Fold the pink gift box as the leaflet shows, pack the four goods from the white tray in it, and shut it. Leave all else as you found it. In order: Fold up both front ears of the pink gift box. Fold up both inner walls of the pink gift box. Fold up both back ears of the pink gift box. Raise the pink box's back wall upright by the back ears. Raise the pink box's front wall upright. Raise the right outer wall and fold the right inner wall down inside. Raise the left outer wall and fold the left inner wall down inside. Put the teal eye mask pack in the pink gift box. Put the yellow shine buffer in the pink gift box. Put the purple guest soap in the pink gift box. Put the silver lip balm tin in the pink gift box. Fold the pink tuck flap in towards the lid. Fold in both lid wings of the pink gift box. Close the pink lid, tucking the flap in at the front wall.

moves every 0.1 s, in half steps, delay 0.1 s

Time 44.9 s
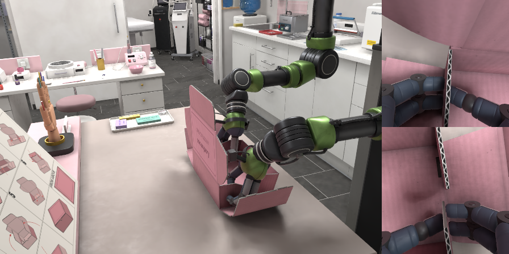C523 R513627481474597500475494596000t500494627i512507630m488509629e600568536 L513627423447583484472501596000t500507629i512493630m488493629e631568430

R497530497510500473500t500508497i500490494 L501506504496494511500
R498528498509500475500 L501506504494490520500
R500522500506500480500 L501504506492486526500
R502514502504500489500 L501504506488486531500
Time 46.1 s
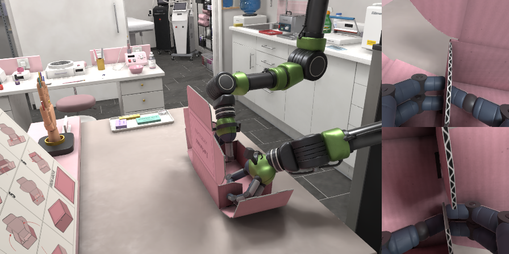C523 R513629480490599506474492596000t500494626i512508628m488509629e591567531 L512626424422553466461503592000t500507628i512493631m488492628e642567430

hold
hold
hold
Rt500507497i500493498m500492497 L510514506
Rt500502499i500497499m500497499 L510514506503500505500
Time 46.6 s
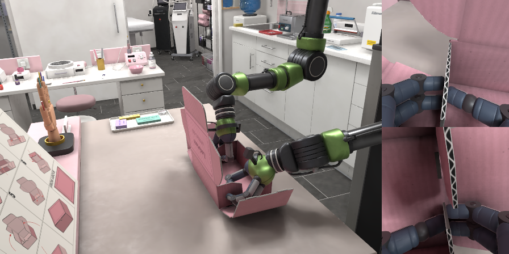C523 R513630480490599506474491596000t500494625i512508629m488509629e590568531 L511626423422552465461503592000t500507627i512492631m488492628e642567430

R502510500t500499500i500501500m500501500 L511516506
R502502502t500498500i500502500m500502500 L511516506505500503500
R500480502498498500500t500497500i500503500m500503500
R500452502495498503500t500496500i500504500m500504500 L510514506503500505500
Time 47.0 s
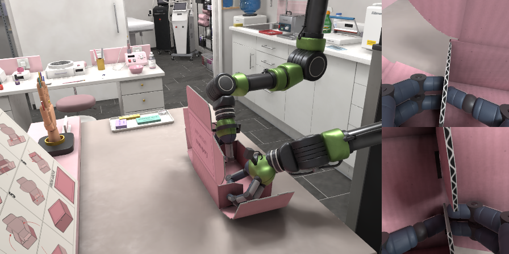C523 R513629480491599506473492596002t500492626i512510629m488511629e591568532 L512627423423554466461503592000t500507627i512492630m488492629e643567430

R498418502492498508500t500485502i500513500m500512500 L508512507
R495392507490496510500t500480503i500518501m500518501
R482384518485496516500t500482503i500516501
R465392534478498519500t500489502
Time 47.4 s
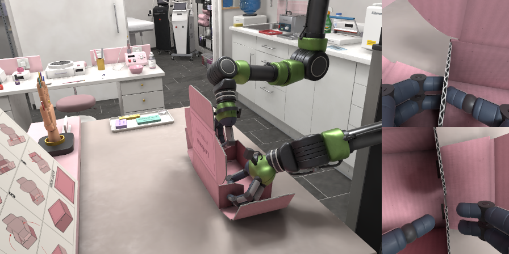C523 R512615481486599501472495596031t500476628i512524630m488524630e593568533 L512627423423554466461503592000t500507627i512492630m488492629e643567430

R445424559469500519500i500504501
R432456581463500516500
R425482594457502511500
R427496596457504508500
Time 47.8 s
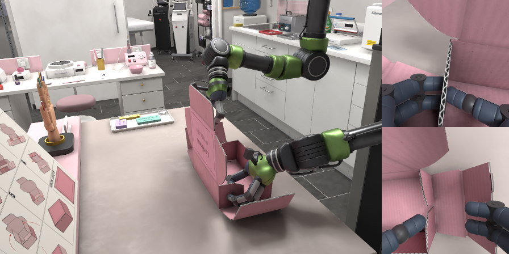C523 R500602494475594478472514595044t500469629i512530631m488530630e593568535 L512627423423554466461503592000t500507627i512492630m488492629e643567430

R441510587455504502500
R459522575456502497500
R473530565457502491500
R481538555459500489500
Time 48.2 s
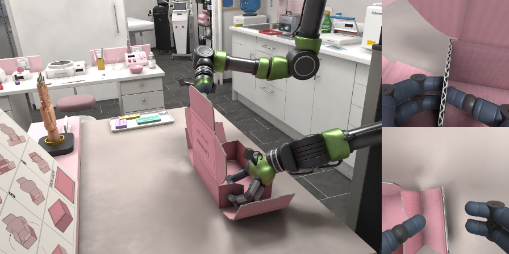C523 R491605508475585453473540588044t500469629i512530631m488530630e586567537 L512627423423554466461503592000t500507627i512492630m488492629e643567430

R488558539458500487500
R494576520459500489500
R499578504465502489500
R503568495474502492500
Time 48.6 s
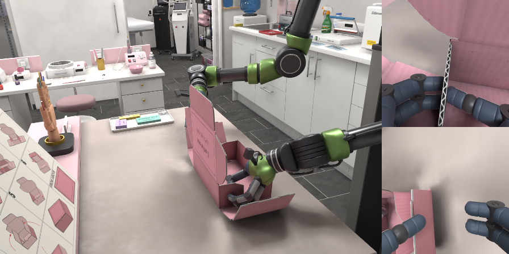C523 R490616512481572433477563574044t500469629i512530631m488530630e577565541 L512627424423554466461503592000t500507627i512492630m488492629e643567430

R508540482482500494500
R513516466487500495500
R517498447485500495500
R522490432482500494500
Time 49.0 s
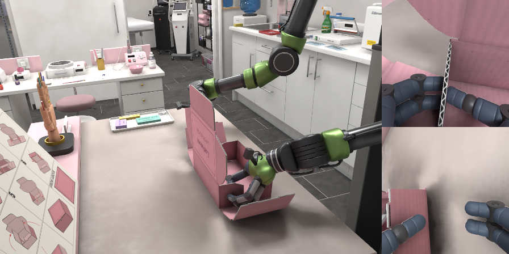C523 R491621509483565426480571568044t500469629i512530631m488530630e574564542 L512627424423554466461503592000t500507627i512492630m488492629e643567430

R524488423480500494500
R527488420483500496500
R527486420485502497500
R527484420487502499500t500499500
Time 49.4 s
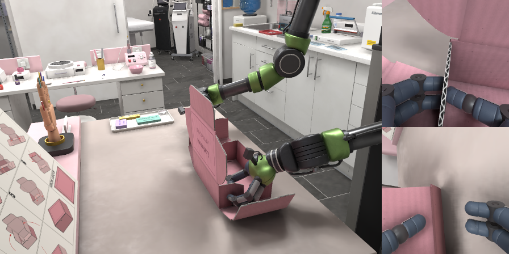C523 R496619493485557419482579558044t500469629i512530631m488530630e579566538 L512627424423554466461503592000t500507627i512492630m488492629e643567430

R525478419495506503500
R525474421504508509500
R524474425516512515500t500499501
R522478434523514522500
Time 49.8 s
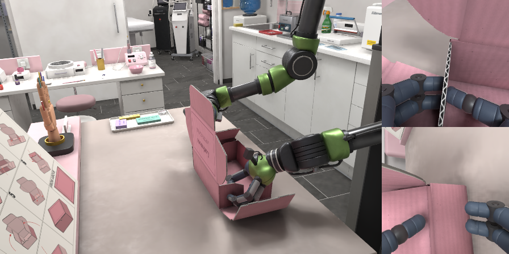C523 R499615480479557420482578560045t500469629i512530631m488530630e589567535 L512627424423554466461503592000t500507627i512492630m488492629e643567430

R516490453531512522500
R510500471535508521500
R507506484539506518500
R505512487541504518500
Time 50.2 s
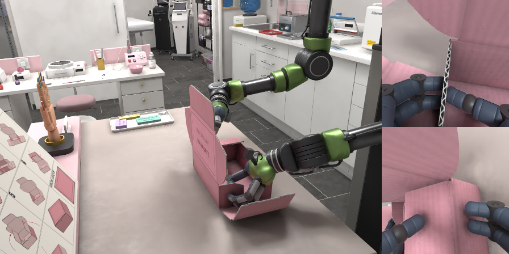C523 R501614474467569435477561576046t500468630i512530631m488532630e599568535 L512627424423554466461503592000t500507627i512492630m488492629e642567430

R505514487541504518500
R505516487541502518500m500497501
R504518489541502518500t500501500
R502520491541502518500
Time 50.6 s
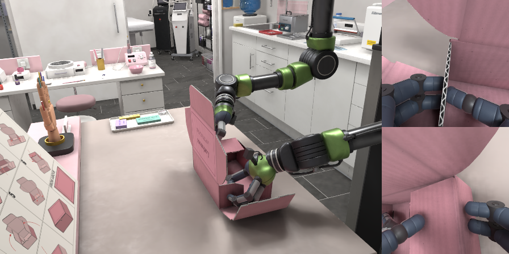C523 R502616473459578452473540588047t500468630i512530631m488533631e602568536 L512627424423554466461503592000t500507627i512492630m488492629e643567430

R502524491541502518500m500496500
R503524493541502518500m500496500
R503524495534500515500m500496500
R503520495527500512500m500495499
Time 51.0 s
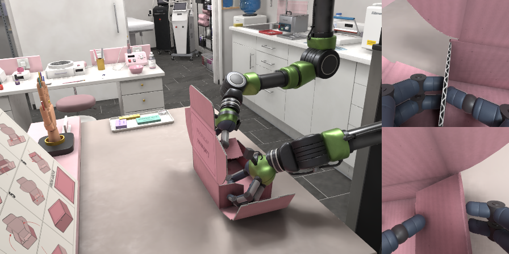C523 R502620472448582475471511595046t500468630i512531631m488532631e604568538 L512627424423554466461503592000t500507627i512492630m488492629e642567430

R502516498
R502510498
hold
hold
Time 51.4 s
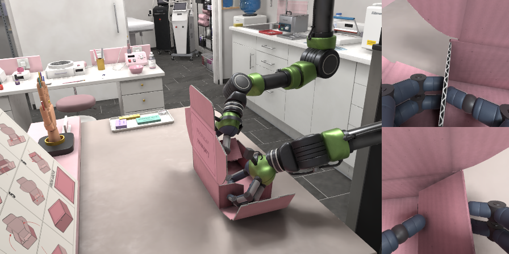C523 R502621472445581480471504596046t500468630i512531631m488531631e604568538 L512627424423554466461503592000t500507627i512492630m488492629e642567430

R500510502502500500500t500503499i500497499
R499512504502500502500t500510496i500492498m500492498
R497514507503500503500t500516492i500488496m500488496
R496514509501500504500t500516492i500488496m500487495
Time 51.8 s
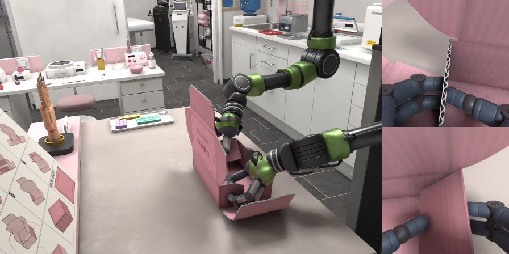C523 R501622473444581481471503596034t500476626i512527629m488528629e604568538 L512627424423554466461503592000t500507627i512492630m488492629e643567430

R498516509501500504500t500512496i500486496m500486496
R498516509i500487497m500487497
R499516506500500502500t500505501i500488498m500488498
R499516506501500504500t500505500i500489498m500489498
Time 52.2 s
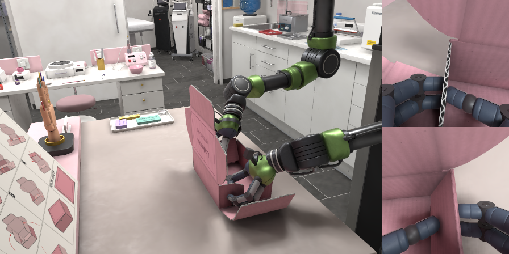C523 R500623475442579481471502596016t500485624i512518627m488519627e605568538 L512627424423554466461503592000t500507627i512492630m488492629e642567430

R497518507t500507499m500490498
R497520507503500503500t500508498i500491497m500490498
R495520507t500509498i500491498
R495520507m500491498
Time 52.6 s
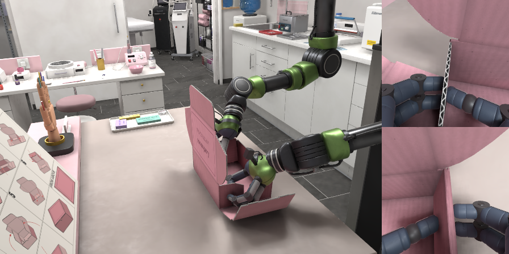C523 R500623476440578481471501596012t500486625i512515627m488515627e605568539 L512627423423554466461503592000t500507627i512492630m488492629e642567430

R497518505500502500500t500509497i500491497
Rt500509497i500491497m500491497
hold
hold
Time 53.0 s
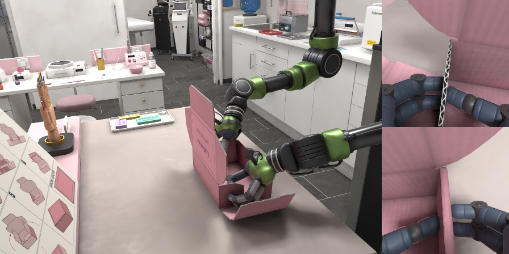C523 R500624476439577482471500596009t500488625i512513628m488513627e606568539 L512627423423554466461503592000t500507627i512492630m488492629e642567430

hold
hold
R498520502500498502500t500506498i500493498m500493498 Lt500492495i500508496
R498524502501498506500t500505500i500495499m500494499 L505510505502500510500t500493496i500507496m500507497
R498530502502496510500t500503500i500496499m500495499 Li500506496
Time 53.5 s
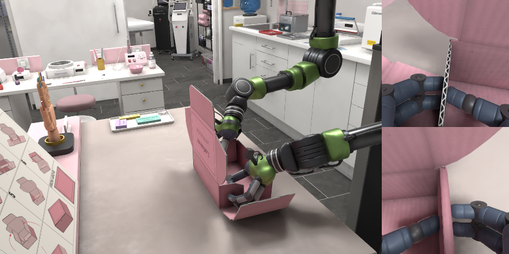C523 R500624476438577482471500596008t500488625i512513628m488513627e606568539 L512627423423554466461503592000t500507627i512492630m488492629e642567430

R500534502501494514500t500502501m500496500 L505510505i500506497m500506498
R500534502502494516500i500497499m500497499 L505510505t500494497
R503534503502494518500t500504498i500498500m500498500
R503538503502494518500t500505498i500496500m500497500
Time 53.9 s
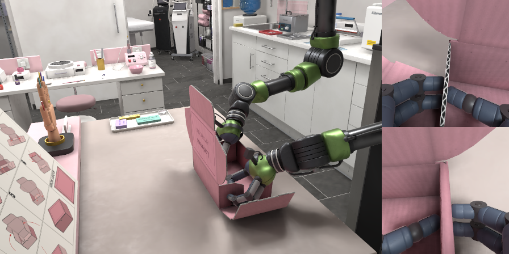C523 R499626476433571481469496595007t500488627i512513628m488512628e607567540 L512627424423554466461503592000t500507628i512492631m488492630e642567430

R505540503500494518500
R505538503m500496500
Rt500503499i500495499 Li500505496m500505497
hold
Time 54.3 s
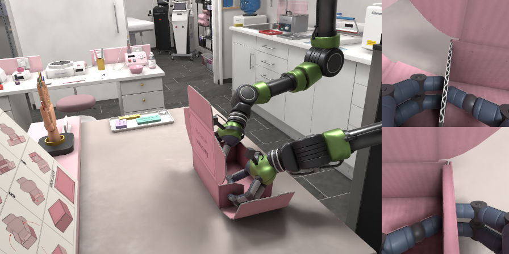C523 R499626476429568483467489594006t500490626i512514629m488511629e607567540 L512627423423553465460503592000t500507628i512492631m488492630e642567430

Rt500504499i500494498
Lm500505498
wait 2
R507538505484502503500 Lt500497498i500503498m500503499
R507534503484504502500 L503510505t500501500i500501500m500501500
R507528503480506500500 L503506505t500502500i500499500m500499500
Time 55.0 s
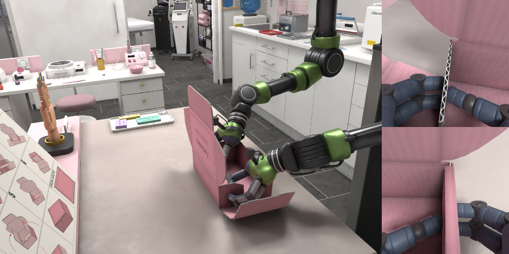C523 R499626476429568483466488593005t500490627i512514630m488511629e607567540 L512627423423553465461502592000t500507628i512492631m488492630e642567430

R507522503477506499500 L503502505t500502500i500497500m500497500
R507516503480506500500 L502496508506502501500t500503500i500496500m500496500
R507514503484502503500 L500490508509502494500t500508500i500492500m500491500
R507512503 L499474506509502486500t500516501i500485500m500482500
